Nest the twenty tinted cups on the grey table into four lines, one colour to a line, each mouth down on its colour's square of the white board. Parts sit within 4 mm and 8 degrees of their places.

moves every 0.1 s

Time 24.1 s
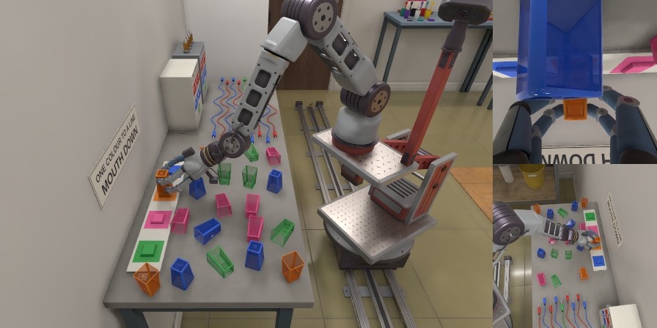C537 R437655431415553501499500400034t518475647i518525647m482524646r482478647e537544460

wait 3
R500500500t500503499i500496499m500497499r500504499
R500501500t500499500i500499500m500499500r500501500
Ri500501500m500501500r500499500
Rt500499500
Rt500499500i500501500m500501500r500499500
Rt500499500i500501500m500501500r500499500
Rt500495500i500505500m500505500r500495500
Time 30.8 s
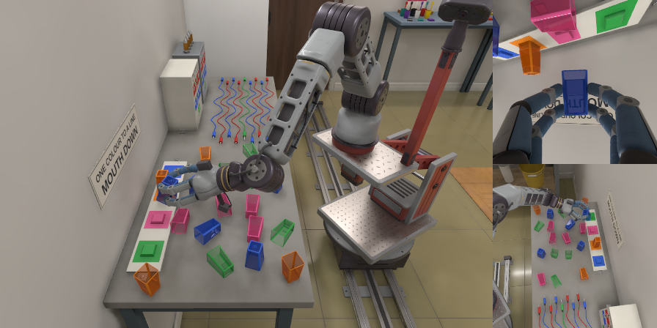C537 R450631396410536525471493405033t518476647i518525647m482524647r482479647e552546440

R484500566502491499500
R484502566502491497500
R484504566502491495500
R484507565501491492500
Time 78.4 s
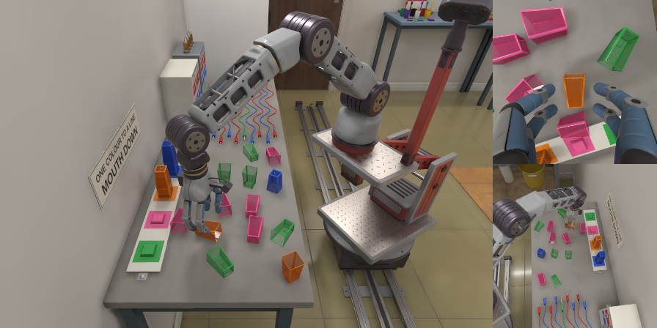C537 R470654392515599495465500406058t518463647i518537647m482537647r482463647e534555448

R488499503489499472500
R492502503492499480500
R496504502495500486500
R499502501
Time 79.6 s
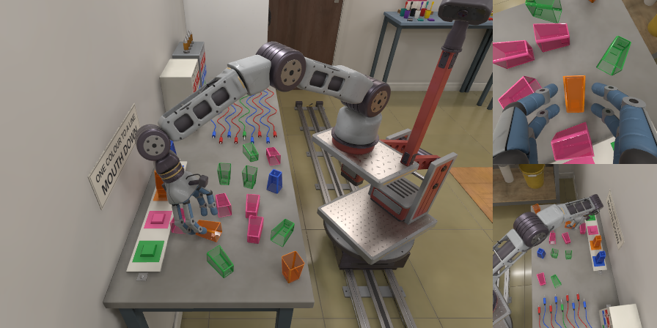C537 R468659393541590485465501406050t518467647i518533647m482533647r482467647e520574450

R503517499t500506500i500494500m500495500r500505500
R503515499t500506500i500494500m500495500r500505500
R502511499t500506500i500494500m500494500r500505500
R501506500t500506500i500494500m500494500r500506500
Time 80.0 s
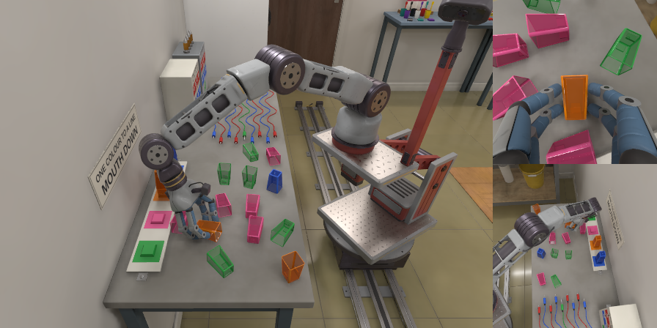C537 R469665393541590485465501406037t518474647i518527647m482527647r482473647e519576449

R500503500t500506500i500494500m500494500r500506500
R500501500t500500499i500499500m500494500r500506500
Rt500500499i500499499m500498500r500506500
Rt500503499i500496499m500498499r500501499
Rt500508499i500491498m500493498r500506498
Ri500490498m500492498r500507498
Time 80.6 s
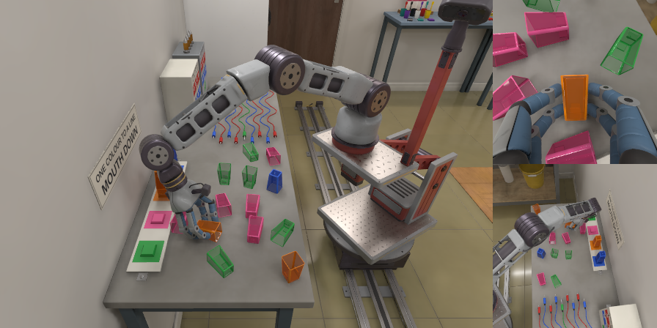C537 R469665393541590485465501406034t518476647i518526647m482524647r482477647e519576449

Rt500507498m500492498r500507498
hold
R500499500
R500492500500500501500
R499483501501499503500
R497471504502499508500
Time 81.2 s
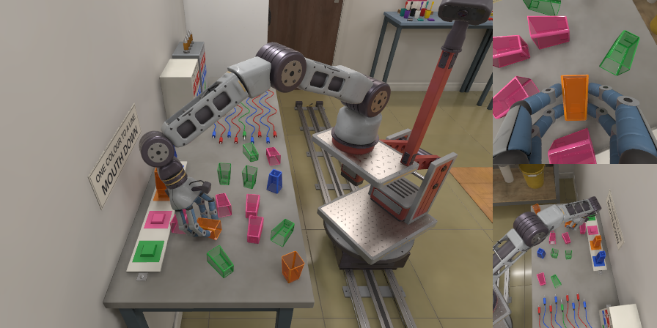C537 R469662393539591486466500406034t518476647i518526647m482523647r482478647e520573450

R494463509502498513500
R489455516503496522500
R483455522505495529500
R479458528507495533500
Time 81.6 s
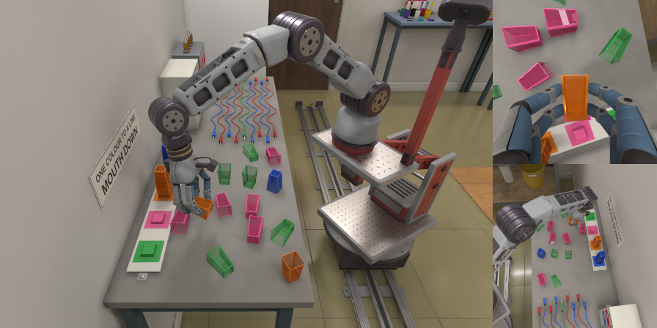C537 R464645400512599492471495404034t518476647i518526647m482523647r482478647e532553454

R476465532507495535500
R475471533507494537500
R475476532507494537500
R478483528506495532500
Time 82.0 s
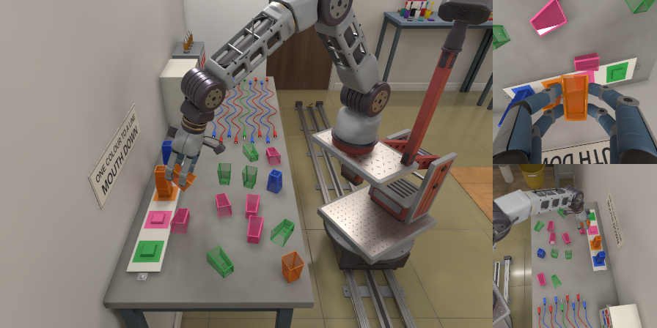C537 R452632414462592501482493402034t518476647i518526647m482523647r482478647e547535463

R482488523505496526500
R484493520505497523500
R486496518504497521500
R488498516503497519500
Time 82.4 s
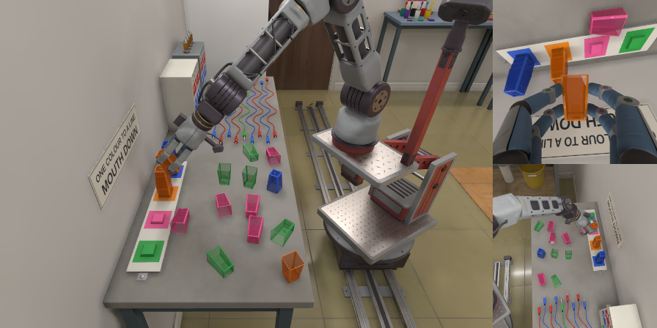C537 R444627423432574503490495401034t518476647i518526647m482523647r482478646e553530467

R488500515503497517500
R488501514504497517500
R488502514504498518500
R489505513503498519500
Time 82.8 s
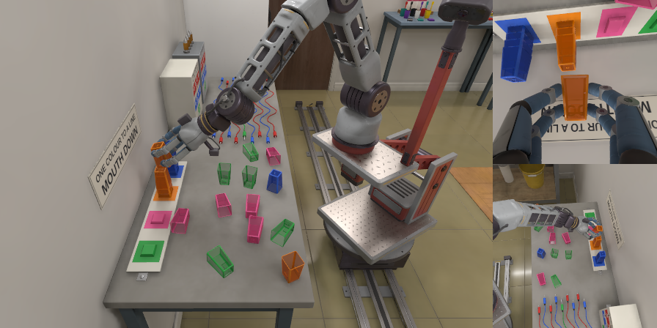C537 R439627429416555503495498400034t518476647i518526647m482523647r482478646e551531467

R490508511503497517500
R493511507502497513500
R497510503501499508500
R499506500
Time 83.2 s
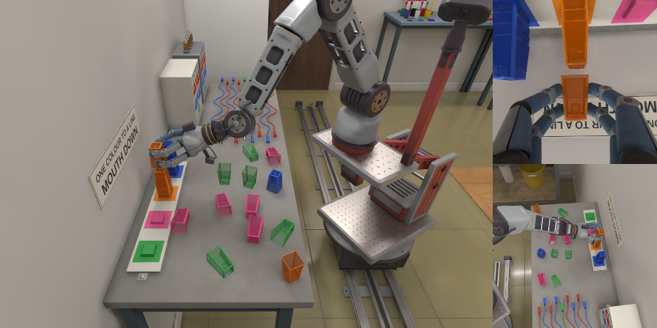C537 R436631432408538502498500400034t518476647i518526647m482523647r482478646e546535465

R500502500500500501500
hold
hold
R501505499500499499500
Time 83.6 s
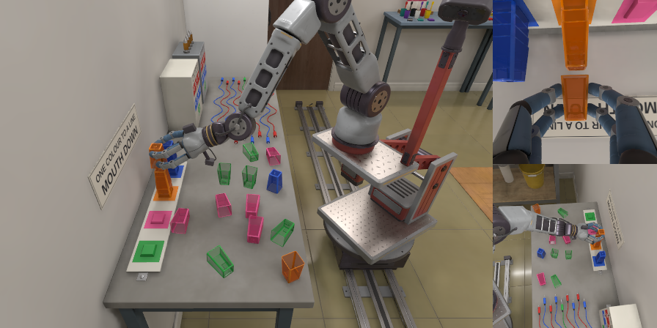C537 R436631432407537502499500400034t518476647i518526647m482523647r482478646e546535464

R501511498501499499500
R501519498501499499500
R501525499
R500526500
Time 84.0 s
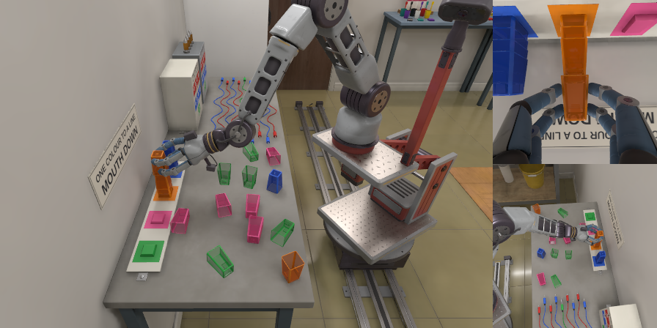C537 R436638431408539500500501400034t518476647i518526647m482523647r482478646e542539462

R500523500
R500516500
R500510500
R500504500
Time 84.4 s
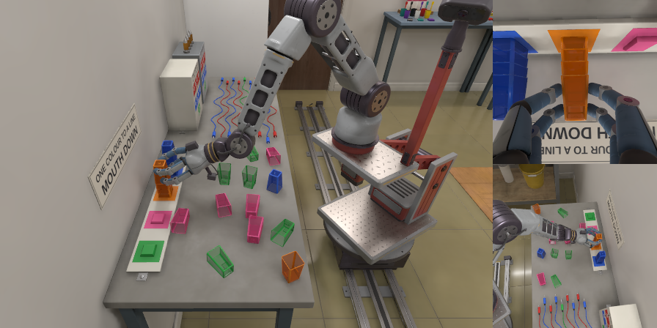C537 R436646431408538501500501400034t518476647i518526647m482523647r482478646e539543460

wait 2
R500501500t500503499i500495499m500496499r500503499
Rt501500500i500499500m500499500r500501500
Rt500499500i500501500m500501500r500499500
R500501500m500501500
Rt500499500i500501500m500501500r500499500
Rt500499500i500501500m500501500r500499500
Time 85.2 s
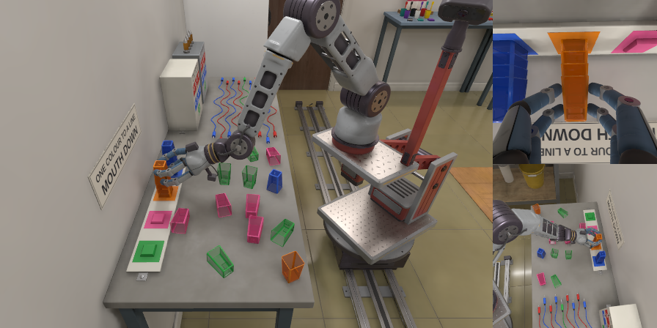C537 R436646431408539500500501400038t519474647i518528647m482525647r482476647e538543460

Rt500495500i500505500m500505500r500495500
Rt500492500i500507500m500508500r500491500
Rt500490500i500509500m500511500r500488500
R500499500
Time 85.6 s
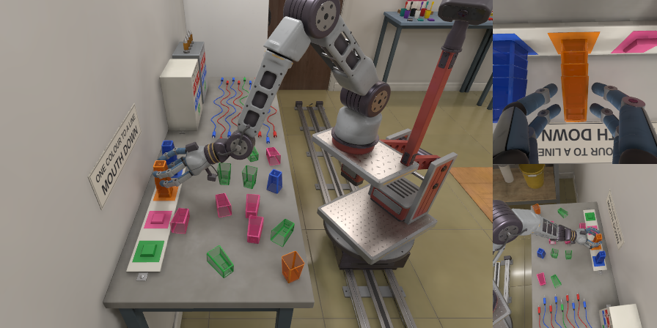C537 R436646431408539500500501400051t519466647i518534647m482532647r482468647e538543460

R502495500
R507491500500501500500i500501500
R516487500500503500500i500500499
R527485501499505499500
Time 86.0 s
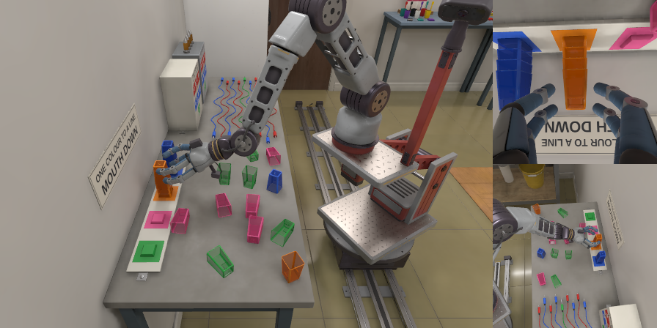C537 R441642431408539503497501400058t519463647i518537647m482537647r482463647e542540460

R543488501499507499500
R555493501499509498500
R564498501500511498500
R568499502500512498500
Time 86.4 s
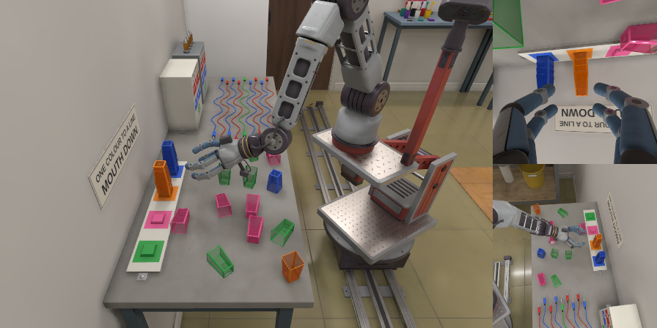C537 R465639432410541515484500401058t519463647i518537646m482537647r482463647e555533458

R569501502500512498500
R569501502499512498500
R569503502499512498500
R569503502499512498500
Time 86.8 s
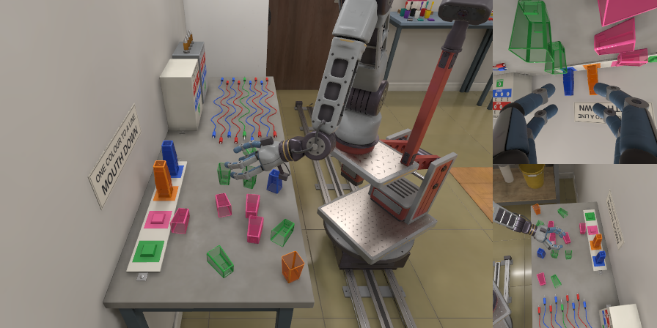C537 R494640433414543528468499405058t519463647i518537646m482537647r482463647e569529453

R569505502500512497500
R567506502500512497500
R559509502499512498500
R547511503499510498500
